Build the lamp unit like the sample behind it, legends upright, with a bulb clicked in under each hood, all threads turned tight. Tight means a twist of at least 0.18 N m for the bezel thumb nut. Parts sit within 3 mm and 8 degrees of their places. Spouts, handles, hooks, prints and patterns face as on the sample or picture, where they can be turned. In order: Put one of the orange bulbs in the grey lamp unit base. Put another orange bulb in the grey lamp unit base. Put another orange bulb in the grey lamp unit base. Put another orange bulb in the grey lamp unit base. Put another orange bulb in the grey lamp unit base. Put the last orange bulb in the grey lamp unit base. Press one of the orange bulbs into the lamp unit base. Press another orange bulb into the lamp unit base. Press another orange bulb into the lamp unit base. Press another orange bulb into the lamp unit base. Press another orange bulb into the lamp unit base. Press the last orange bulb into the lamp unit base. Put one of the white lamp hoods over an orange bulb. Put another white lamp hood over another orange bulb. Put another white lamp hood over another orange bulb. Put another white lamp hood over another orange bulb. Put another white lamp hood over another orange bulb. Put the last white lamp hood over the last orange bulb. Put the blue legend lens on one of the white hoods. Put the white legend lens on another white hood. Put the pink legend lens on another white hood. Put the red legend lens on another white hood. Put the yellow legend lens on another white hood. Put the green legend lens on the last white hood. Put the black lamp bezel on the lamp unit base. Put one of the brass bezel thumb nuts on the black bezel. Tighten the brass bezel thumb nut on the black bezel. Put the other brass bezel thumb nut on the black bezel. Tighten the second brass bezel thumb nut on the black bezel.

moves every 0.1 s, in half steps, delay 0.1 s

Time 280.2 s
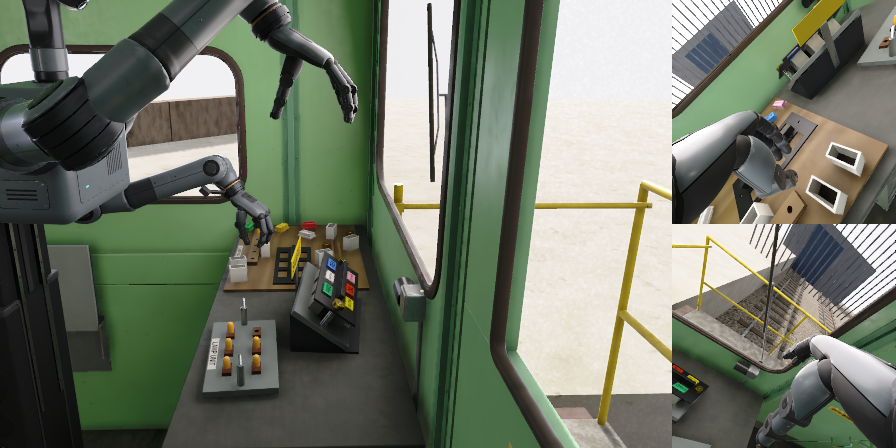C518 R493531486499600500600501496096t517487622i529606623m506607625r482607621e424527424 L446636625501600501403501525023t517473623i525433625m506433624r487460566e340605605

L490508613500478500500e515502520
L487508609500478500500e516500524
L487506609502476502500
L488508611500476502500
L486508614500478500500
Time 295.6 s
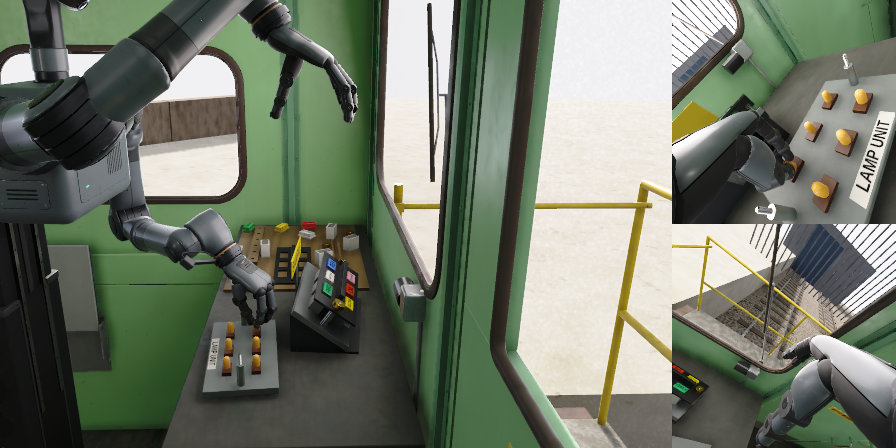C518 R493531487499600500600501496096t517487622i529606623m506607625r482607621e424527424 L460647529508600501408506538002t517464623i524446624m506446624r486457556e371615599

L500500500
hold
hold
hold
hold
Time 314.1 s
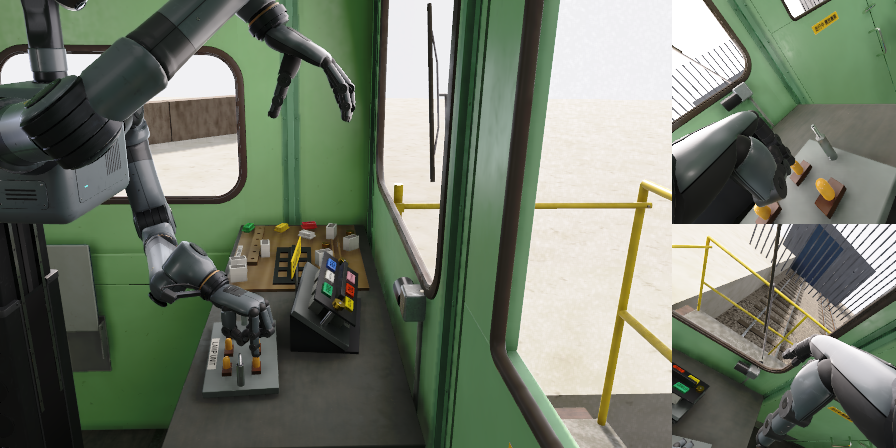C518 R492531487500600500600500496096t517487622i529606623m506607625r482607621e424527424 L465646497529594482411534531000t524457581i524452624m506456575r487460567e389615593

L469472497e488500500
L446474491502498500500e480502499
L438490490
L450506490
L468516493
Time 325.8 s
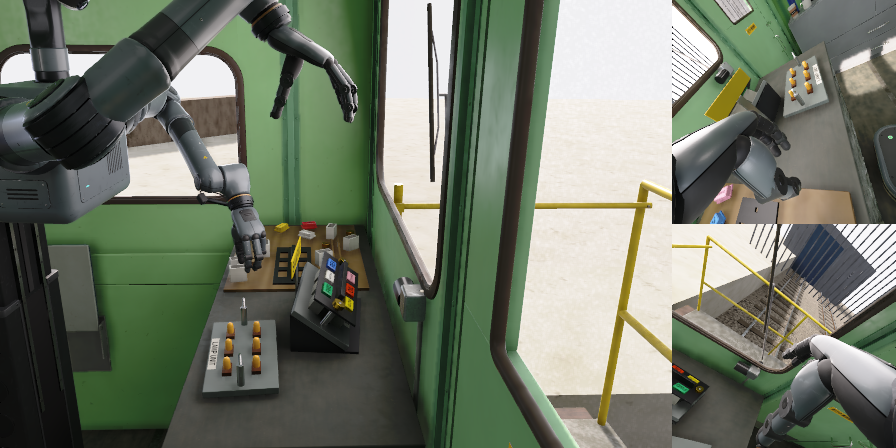C518 R493531487499600500600501496096t517487622i529606623m506607625r482607621e424527424 L446637587501600500449500586040t517483623i526427624m506426624r487460565e378542659

L480506564500526502500t500498500i500501500m500501500r500500501
L474508565500526500500t499500500i500499500m500499500
L473508559498522500500
L477506548498516502500m500499500
L485502531
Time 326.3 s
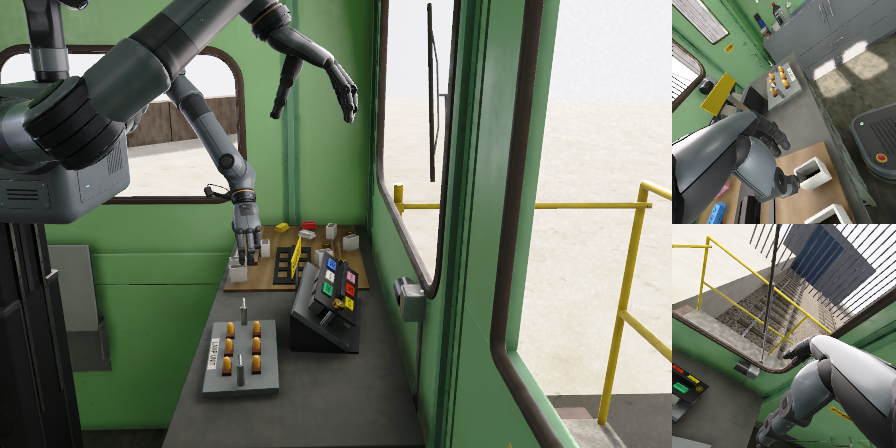C518 R493531487499600500600501496096t517487622i529606623m506607625r482607621e424527424 L441639606501600500470500595039t517481623i526426624m506425624r487460567e383526656

hold
hold
hold
hold
hold
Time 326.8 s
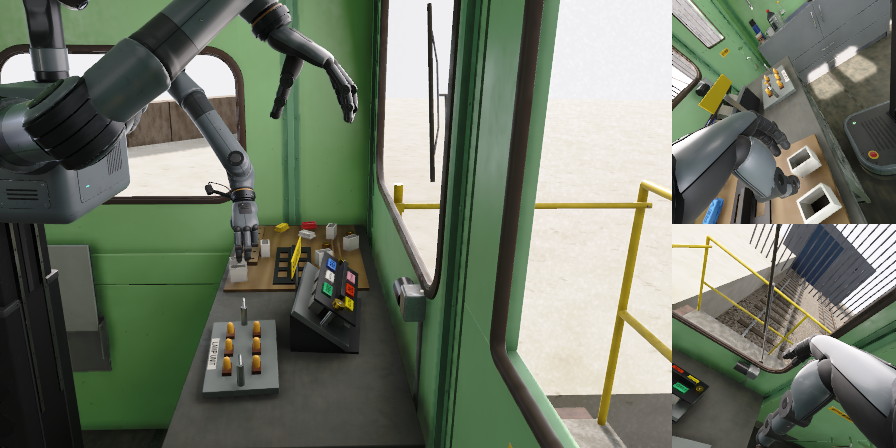C518 R493531487499600500600501496096t517487622i529606623m506607625r482607621e424527424 L440639609500600500472500596039t516481623i526425624m506425624r487460567e383525656

hold
L500500500e494508501
Le485512505
L498500500500500500500e481516505
Le477522506
Le465534510
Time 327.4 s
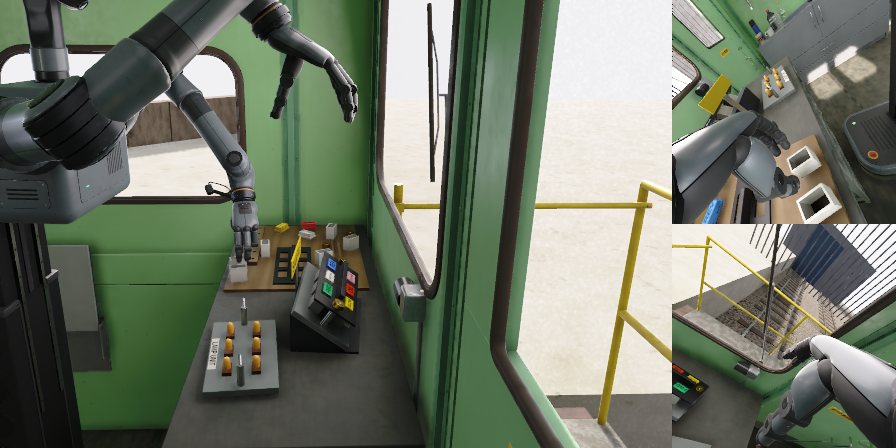C518 R493531487499600500600501496096t517487622i529606623m506607625r482607621e424527424 L440639609500600500472500596039t516481623i526425624m506425624r487460567e380527657

L500500500e457546509
Le451554508
Le448568504
Le445572499
Le444578493
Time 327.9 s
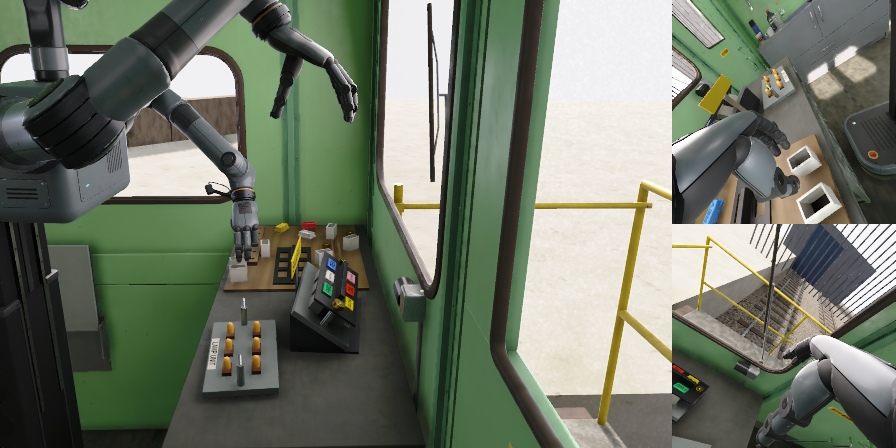C518 R493531487499600500600501496096t517487622i529606623m506607625r482607621e424527424 L440639609500600500472500596039t516481623i526425624m506425624r487460567e369540659

Le449586484
Le450586478
Le457586471
Le461590462
L502500498e466592455
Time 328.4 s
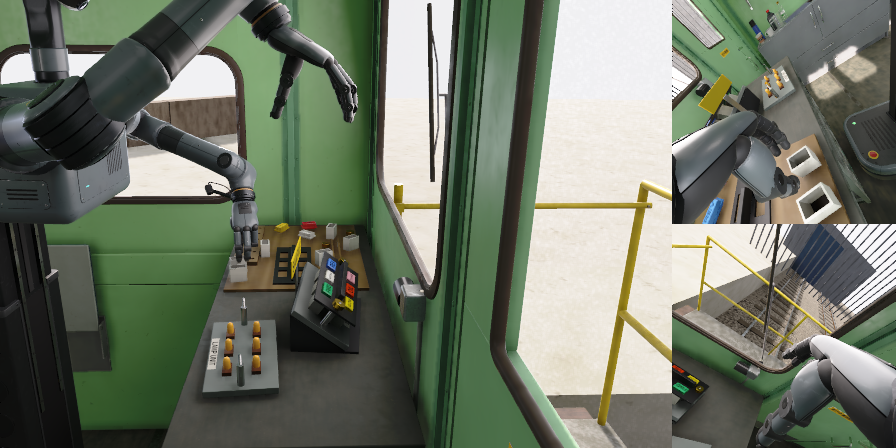C518 R493531487499600500600501496096t517487622i529606623m506607625r482607621e424527424 L439639609500600500472500596039t516481623i526425624m506425624r487460567e355562654

Le474588450
L502500498500502500500e481586442
Le488584435
Le493580430
Le500576427
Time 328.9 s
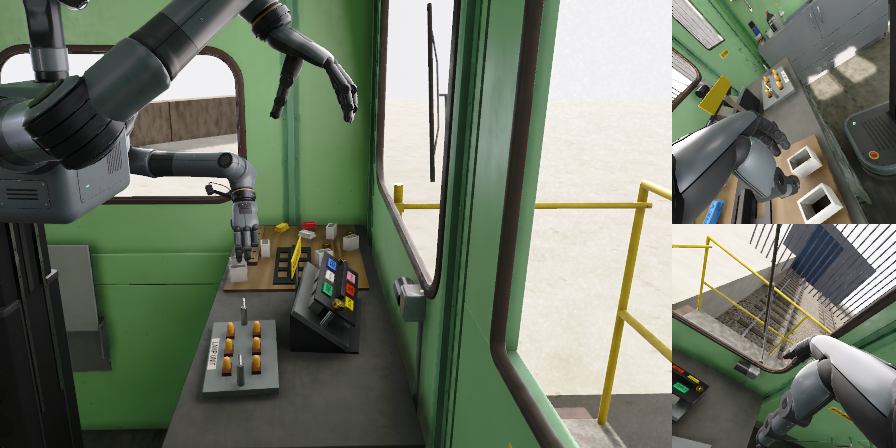C518 R493531487499600500600501496096t517487622i529606623m506607625r482607621e424527424 L440640609500600500473500596039t516481623i526425624m506425624r487460567e348590636

Le506568424
Le506542448
hold
hold
hold
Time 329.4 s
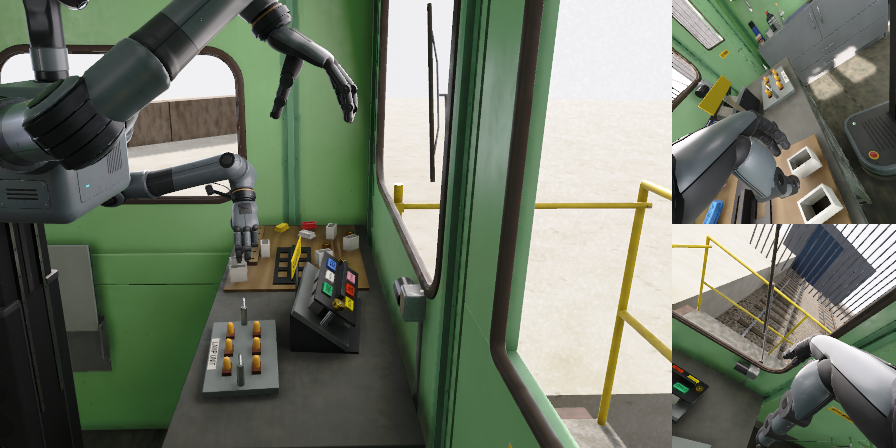C518 R493531487499600500600501496096t517487622i529606623m506607625r482607621e424527424 L440639609500600500473500596039t516481623i526425624m506425624r487460567e349599625

L493504493
L488508486
L487516484
L490522487500498498500
L493526493
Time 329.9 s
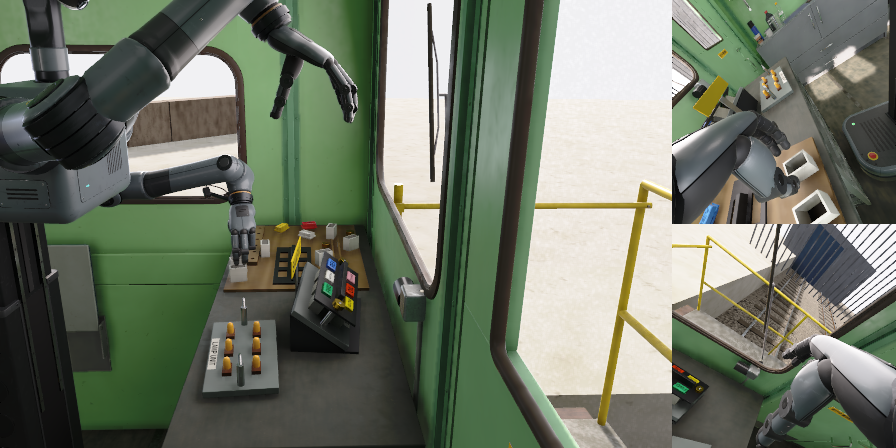C518 R493531487499600500600501496096t517487622i529606623m506607625r482607621e424527424 L437642606500600500473500596039t516481623i526425624m506425624r487460567e346599623

L498526498
L500522500
L500516500
L500508500
hold
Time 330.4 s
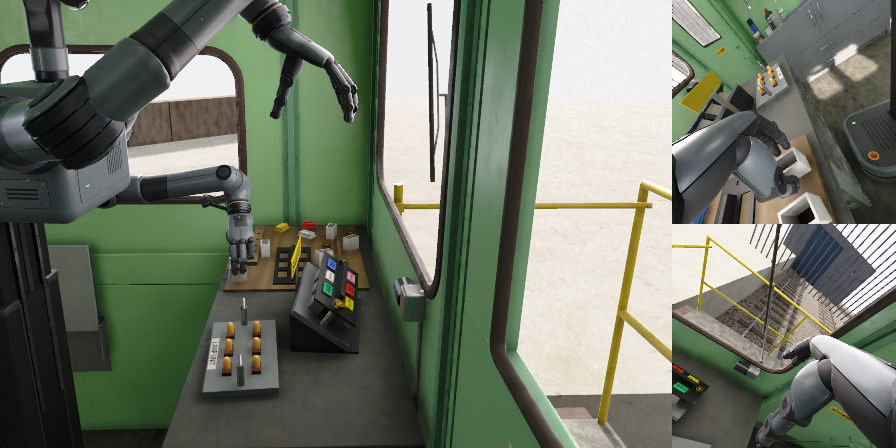C518 R493531487499600500600501496096t517487622i529606623m506607625r482607621e424527424 L437648606501600500472500596039t516481623i526425624m506425624r487460567e346600622

hold
Lt500498500i500502500m500502500
Lt500495500i500505500m500505500
hold
Li500504500m500505500
Lt500497500i500504500m500505500
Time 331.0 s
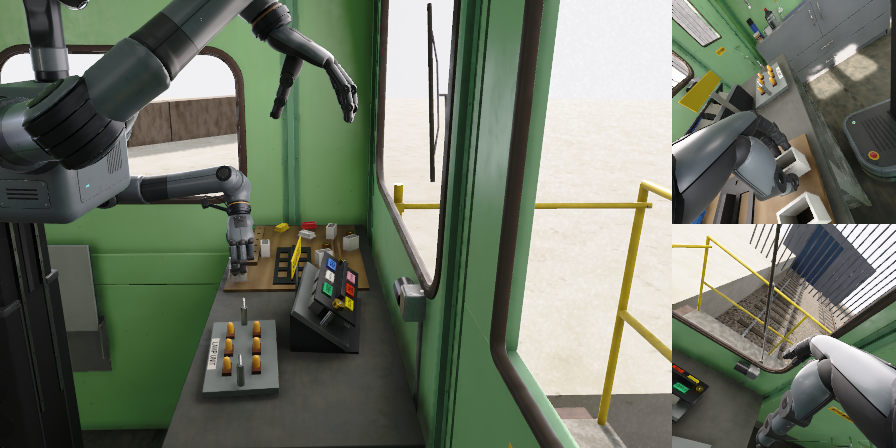C518 R493531487499600500600501496096t517487622i529606623m506607625r482607621e424527424 L437648606501600500472500596031t517477623i526430624m506429624r487460567e346600622

Lt500497500i500504500
Lt500497500i500504500m500505500
Lt500497500i500504500m500505500
Lt500501500i500505500m500502500
Lt500498500i500501500
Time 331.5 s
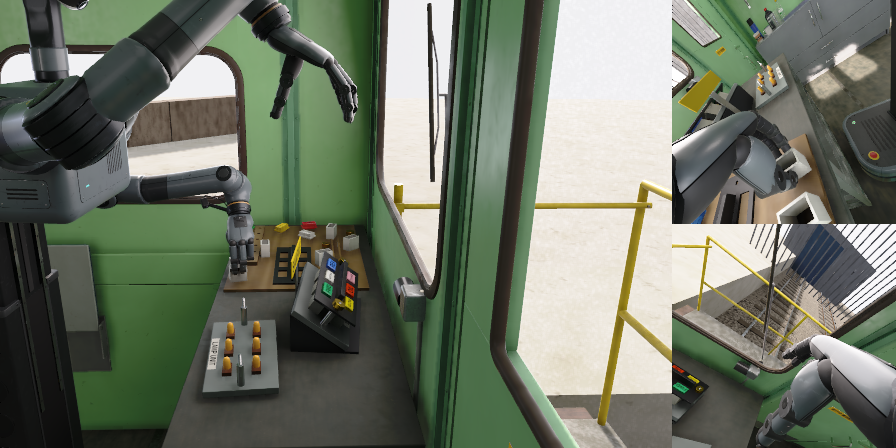C518 R493531487499600500600501496096t517487622i529606623m506607625r482607621e424527424 L437648606501600500472500596023t517475623i525434625m506435625r487460567e346600622

Lt501491498i500502499m500503498r500500498
Lt502484496i500504498m500505497r500500497
L500498498t502484496i500506498m500506497
L503484491t501485496i499508498m500507498r500500497
L505468479r500500497
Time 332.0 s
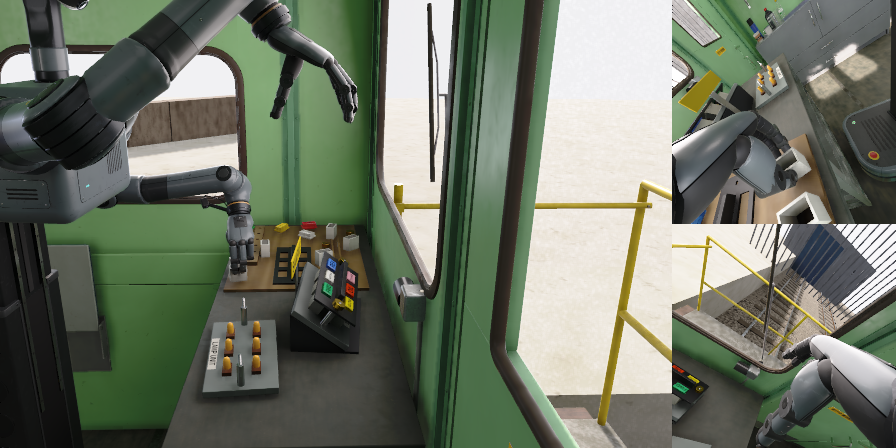C518 R493531487499600500600501496096t517487622i529606623m506607625r482607621e424527424 L437647605501600500472500596021t517473623i525435624m506435624r487460564e346600622

L513462455502494500500
L519462430502488500500m500508497r500500497e509518482
L522464413500476500500e509524468
L524468407500468500500e506524461
L524470409500464500500r500499497e505522457
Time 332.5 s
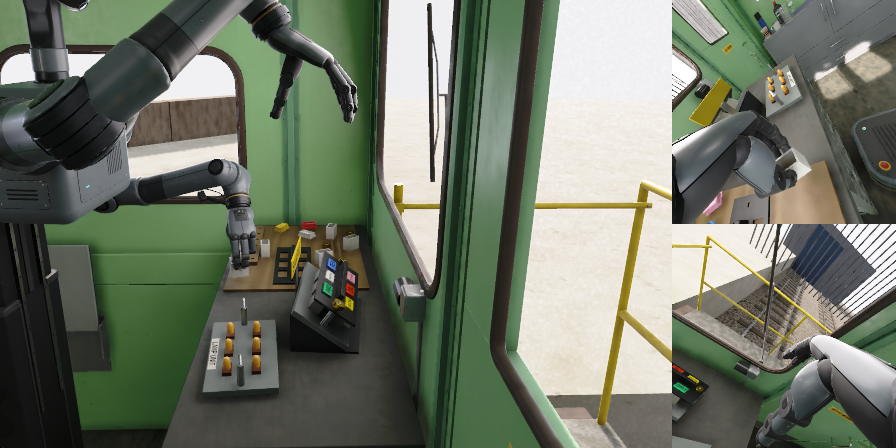C518 R493531487499600500600501496096t517487622i529606623m506607625r482607621e424527425 L441638589500600501460499592021t516473623i525435624m506436624r487460560e348604617

L522470409498462500500e509524454
L522472409498460500500e512524449
L524472409500460500500e520526446
L524472411500462500500r500498499e525524441
L524472411500462500500e531524442
